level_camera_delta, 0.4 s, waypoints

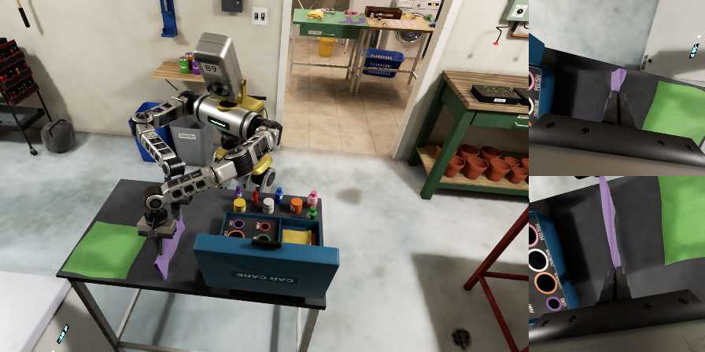R -294 910 815, -4 97 -22, -100 -2 9, 2. L -320 911 663, -4 97 -22, -100 -2 9, 2. Base. Camera 1040, 2 65 76, 100 -4 0

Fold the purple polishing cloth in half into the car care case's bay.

R478456504500497507498 L484456502500497507498 B500500500
